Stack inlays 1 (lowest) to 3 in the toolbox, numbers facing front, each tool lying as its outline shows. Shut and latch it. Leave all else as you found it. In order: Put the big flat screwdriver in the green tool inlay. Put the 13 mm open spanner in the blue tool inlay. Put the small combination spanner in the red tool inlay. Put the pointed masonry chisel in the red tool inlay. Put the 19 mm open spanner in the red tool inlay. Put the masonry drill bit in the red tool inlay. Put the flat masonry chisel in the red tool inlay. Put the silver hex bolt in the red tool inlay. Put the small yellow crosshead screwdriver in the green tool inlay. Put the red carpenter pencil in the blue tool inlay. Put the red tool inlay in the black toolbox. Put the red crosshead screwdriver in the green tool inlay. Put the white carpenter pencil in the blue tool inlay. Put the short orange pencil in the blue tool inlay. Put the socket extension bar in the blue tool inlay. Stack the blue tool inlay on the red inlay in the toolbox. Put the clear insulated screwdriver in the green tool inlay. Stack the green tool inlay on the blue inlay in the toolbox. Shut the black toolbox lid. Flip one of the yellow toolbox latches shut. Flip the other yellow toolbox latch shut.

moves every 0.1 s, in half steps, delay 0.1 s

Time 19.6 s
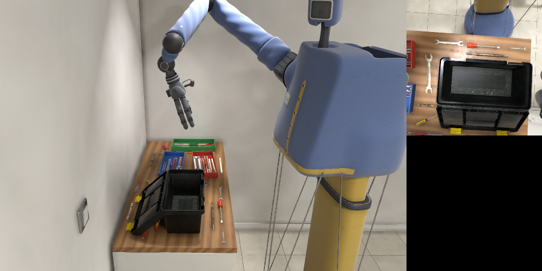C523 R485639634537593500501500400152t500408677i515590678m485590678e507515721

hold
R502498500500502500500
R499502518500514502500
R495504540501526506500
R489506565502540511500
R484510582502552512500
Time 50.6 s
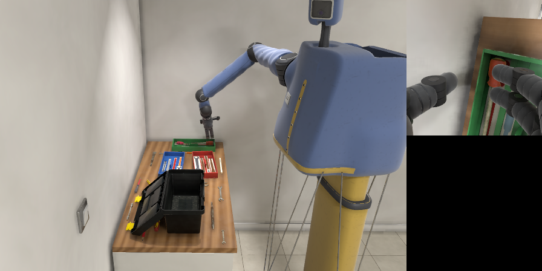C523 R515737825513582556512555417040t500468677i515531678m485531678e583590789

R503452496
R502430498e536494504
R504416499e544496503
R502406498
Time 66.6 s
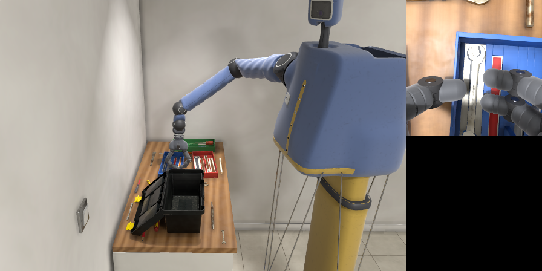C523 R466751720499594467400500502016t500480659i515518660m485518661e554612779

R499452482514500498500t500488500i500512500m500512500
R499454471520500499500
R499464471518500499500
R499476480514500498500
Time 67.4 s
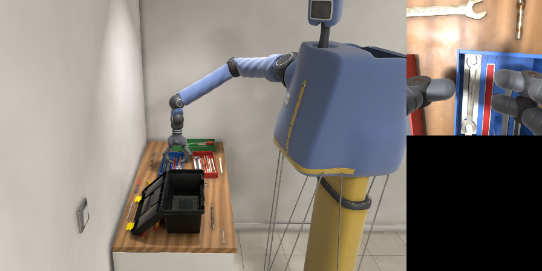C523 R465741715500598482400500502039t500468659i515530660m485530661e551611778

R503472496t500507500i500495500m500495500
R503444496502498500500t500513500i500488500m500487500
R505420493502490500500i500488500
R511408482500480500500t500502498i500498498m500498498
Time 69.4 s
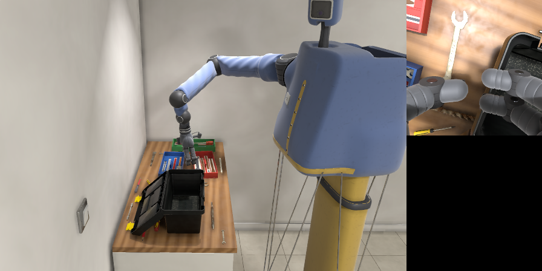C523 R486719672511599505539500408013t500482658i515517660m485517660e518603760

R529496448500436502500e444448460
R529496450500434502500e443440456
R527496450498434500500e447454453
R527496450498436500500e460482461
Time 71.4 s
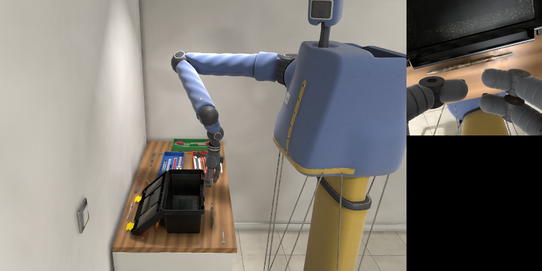C523 R513719617495600501517500599013t500482658i515517660m485517660e475592705

R527498450500434498500
R525498449498434498500e483506457
R527498450500434498500e482502452
R527496450500436498500e486506451
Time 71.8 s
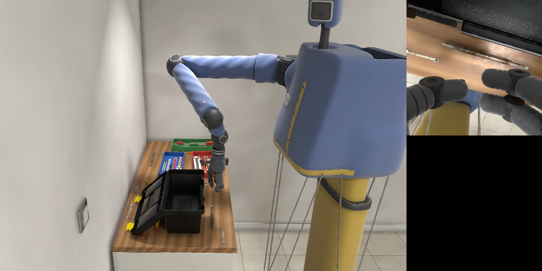C523 R519719606497600499465500594013t500482658i515517660m485517660e470593691

R527496448500436498500e486508453
R529500450500434498500e489510447
R527496450500434500500e487502445
R527498450500434500500
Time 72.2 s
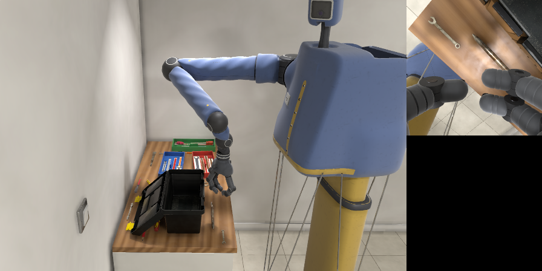C523 R524718595498600498424500565013t500482658i515517660m485517660e466594676

R527500450502434498500
R527504450502434498500
R527524450502436500500
R524548453500442500500e500540443
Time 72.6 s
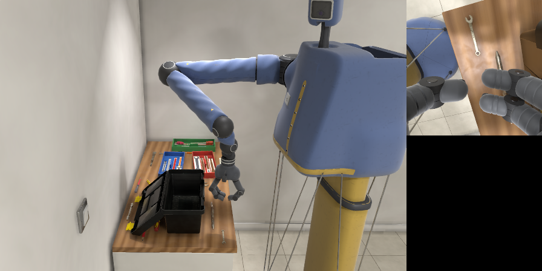C523 R529720585500600499403500525013t500482658i515517660m485517660e464595663

R517574470500462500500
R509594485500482500500
R499598496
R490590498498498502500
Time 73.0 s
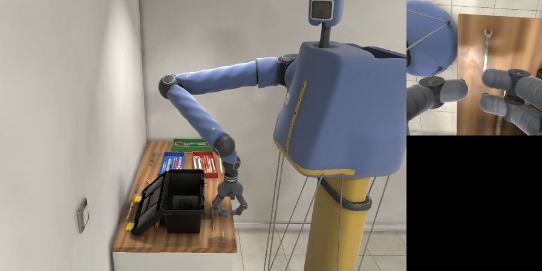C523 R531741580501600501400501500013t500482658i515517660m485517660e466613653

R480564501498500502500e515558541
R474536500e513538543
R484514499
hold
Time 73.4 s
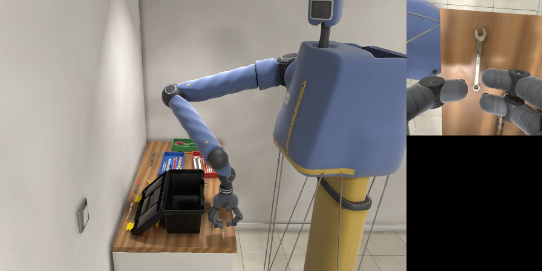C523 R527751580501600500400501499013t500482658i515517660m485517660e468622659

hold
hold
R500520498
R498542498
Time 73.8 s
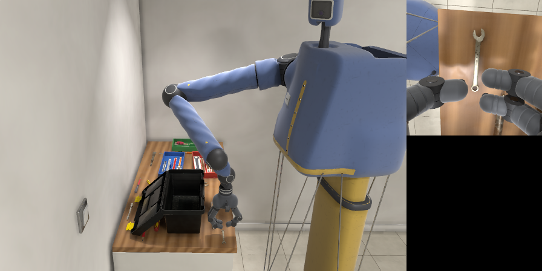C523 R527753580500600500400500499013t500482658i515517660m485517660e469623659

R498546498
R498538498
R498530498
R502524498
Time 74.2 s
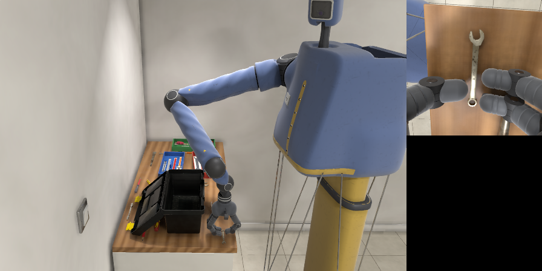C523 R526762579500600500400500499013t500482658i515517660m485517660e470630660

hold
R502502500
hold
Rm500500501
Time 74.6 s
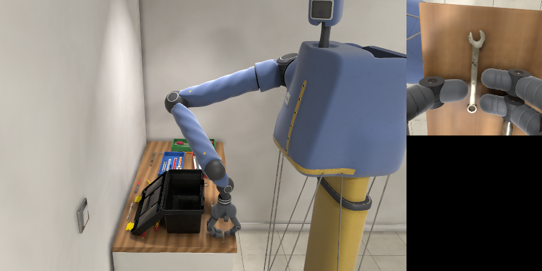C523 R526764579500600500400500499012t500482658i515517660m485517659e471631660

R502502500502500500500t500500501
R502498500
R502496500
Rm500501501
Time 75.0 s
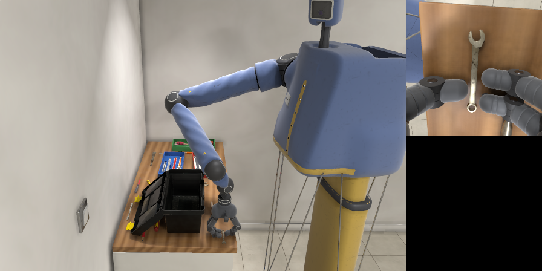C523 R526763580500600500400500499012t500482659i515517660m485517660e471630659

R502496498t500504500i500496500m500496500
Rt500505500i500495500m500495500
Rt500505500i500495500m500495500
Rt500504500i500495500m500495500
Rt500504500i500495500m500495500
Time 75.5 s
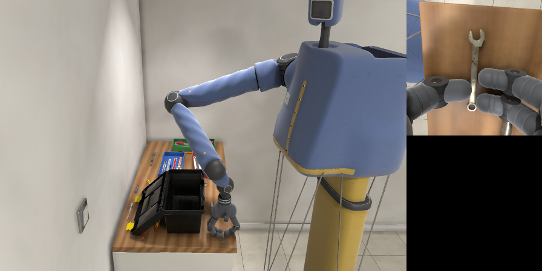C523 R526763580500600500400500499004t500486659i515513660m485513660e471630659

Rt500504500i500495500m500495500
Rt500500499i500499499m500499499
Rt500502497i500498498m500498498
R502498498i500498497m500498497
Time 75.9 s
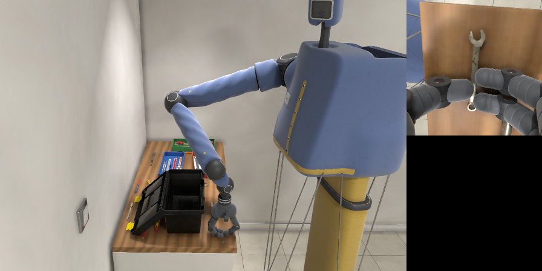C523 R526763580500600500400500499000t500488659i515510661m485510661e471630659

R502490498t500504497i500497498m500497498
R502480498t500504498
R502466498
R502454498
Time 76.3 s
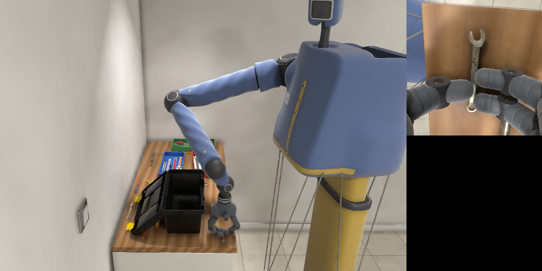C523 R526760579500600500400500499000t500488658i515510660m485510660e470628659

R502452498
R502458498
R502474500
hold
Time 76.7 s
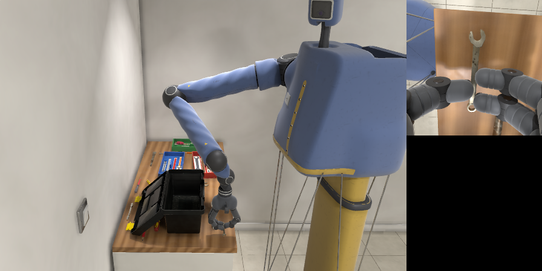C523 R526751580500600500400500499000t500488658i515510660m485510660e468622659

R502498498
hold
R505496495
R516484487
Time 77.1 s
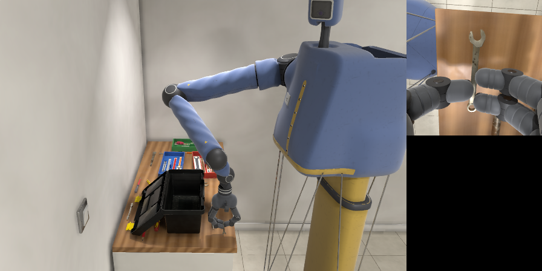C523 R526750579500600500400500499000t500488658i515510660m485510660e468622659

R530472481500504500500
R535474500500522500500
R534482528500544500500
R528490547500558500500e504508547
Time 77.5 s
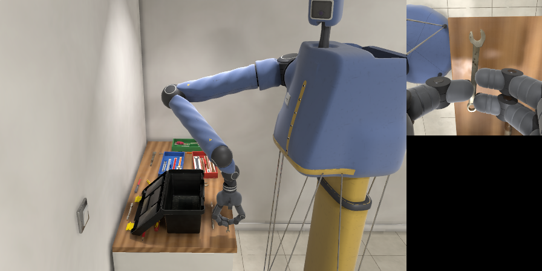C523 R532746579500600500401500512000t500488658i515510660m485510660e468621655

R519496554500564500500e507506554
R515498555502566500500
R515498555502566500500
R515498553500566498500
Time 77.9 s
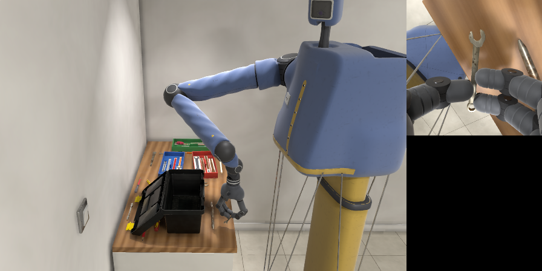C523 R536745593500600500422500563000t500488658i515510660m485510660e470624669

R515498553500564500500
R515498555502564500500
R515498555500566500500e518502572
R515498553500566500500
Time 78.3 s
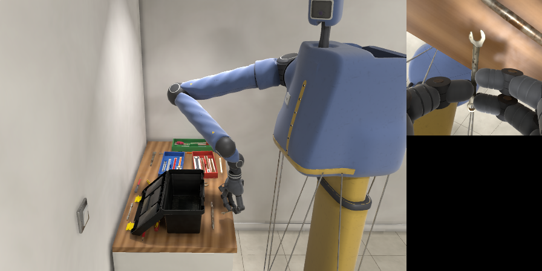C523 R538745604500600500457500590000t500488658i515510660m485510660e472626680

R513498553500566500500
R515498555502566500500
R515500555502566500500
R515500555500566500500e532496585
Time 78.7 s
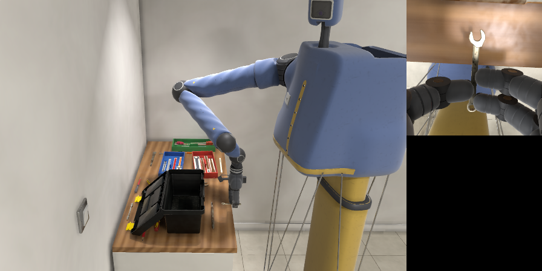C523 R542745618500600500514500599000t500488658i515510660m485510660e479627699

R515498555500564500500
R513496553500564500500
R515498553500566500500
R515498555500566500500
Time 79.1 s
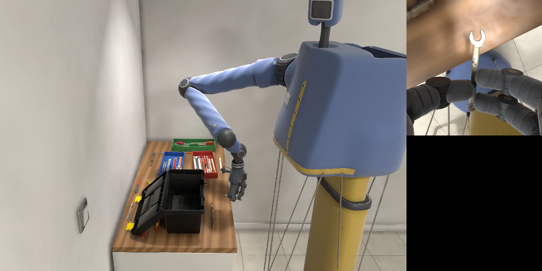C523 R544745631500600500561500580000t500488658i515510660m485510660e487626717

R513498555502564498500e551488592
R509498554502564500500e552482586
R505498552500566500500e562478590
R503498553500566500500e567474595
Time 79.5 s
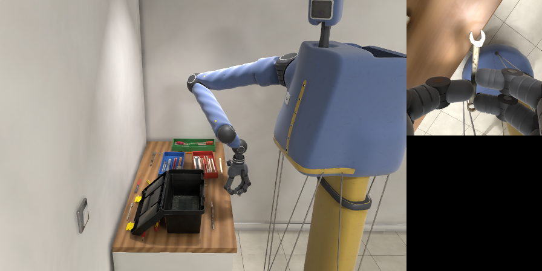C523 R546745644500600500592500540000t500488658i515510660m485510660e498624734

R501496553500566500500e574474592
R497496552500566500500e578472590
R493498552500564500500e577468584
R491498553500564500500e580466578
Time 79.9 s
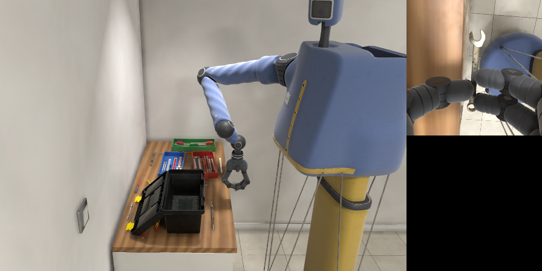C523 R545745656500600500599500489000t500488658i515510660m485510660e512618752

R487496553500566500500e583466575
R483496552500566500500e582466569
R481498552500564500500e580466564
R479498551500564500500e578468554
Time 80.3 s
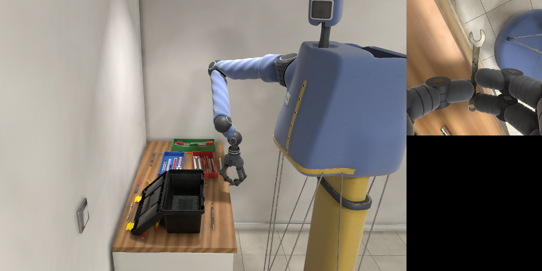C523 R541745668500600500581500442000t500488658i515510660m485510660e528611766

R477498553500564500500e575468547
R475498553500566500500
R475498553500566500500
R475496551500564502500
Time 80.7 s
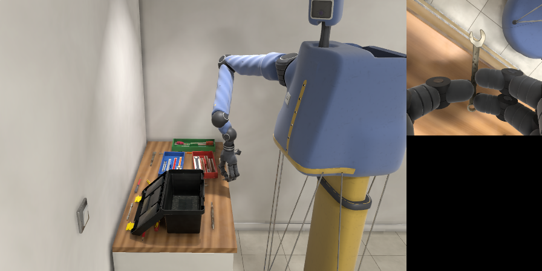C523 R536745679501600500548500412000t500488658i515510660m485510660e539606773

R475498551502566502500
R475498551500566500500
R475498553500564500500
R475496553500564500500
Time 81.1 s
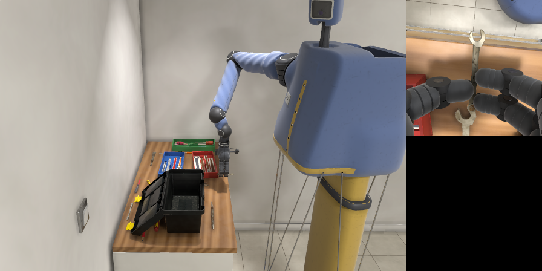C523 R530746691500600500498500400000t500488658i515510660m485510660e552602780

R475496553500566500500
R475498551500564500500
R475498551502564500500
R475496551502566500500
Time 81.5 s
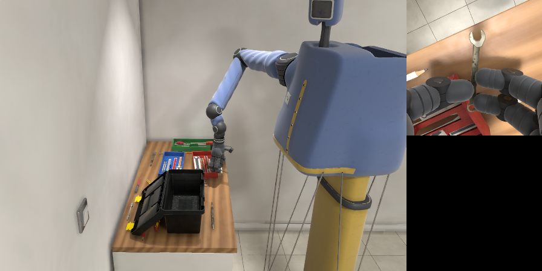C523 R524746705501600500444500417000t500488658i515510660m485510660e564598784

R473496552500566502500
R475498553500564502500
R477496553500564500500
R475496551500562500500
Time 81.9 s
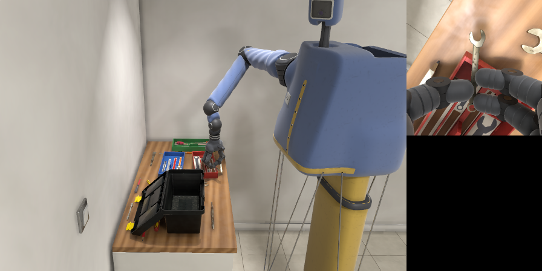C523 R518745717500600500411500455000t500488658i515510660m485510660e571595786

R478498545500558500500
R484498534500546500500
R490496525502530500500
R496496511502514500500
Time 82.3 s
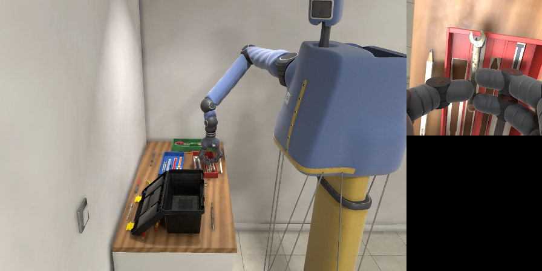C523 R513745725500600500401500489000t500488658i515510660m485510660e574594787

hold
hold
R503498496506500501500t500503499i500496498
R503500496512502502500
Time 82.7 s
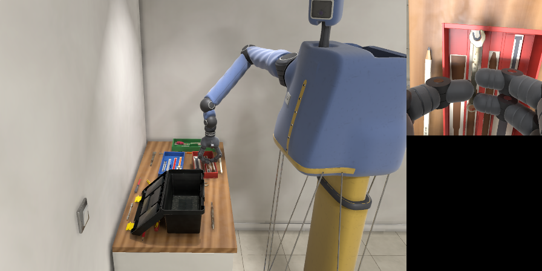C523 R513746726500600502400500491000t500488659i515510660m485510660e573594787

R500502498514500502500
R500500498516500501500e465508492
R501500496516500501500
R501500496516498503500
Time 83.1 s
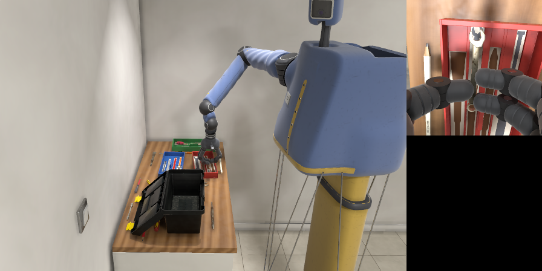C523 R513746726499599513400500491000t500488659i515510660m485510660e566596785

R504502499516500501500
R502500498516500501500e457508489
R500500498516500501500
R501500496516500503500
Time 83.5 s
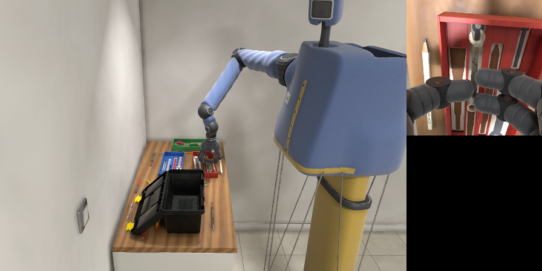C523 R513747726498597524400500491000t500488659i515510660m485510660e557598782

R505506497516500501500
R503508496514500500500
R501516496
R501524496504500501500
